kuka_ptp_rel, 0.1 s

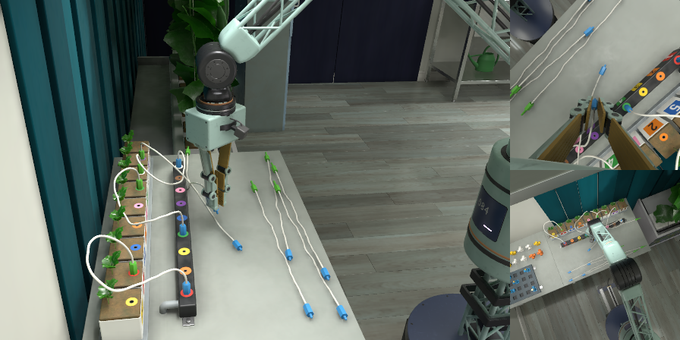R joints 0 49 86 1 45 51, 912 6 919, 0 1 -100, 78 62 0, 15. Torso joints 133. Base. Camera 1007 1041 1583, -16 -86 -49, -99 16 4

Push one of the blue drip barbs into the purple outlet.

PTP_REL {A1 -0.75, A2 -0.39, A3 1.35, A4 -7.08, A5 -2.81, A6 6.02}
GRIP(0.0)
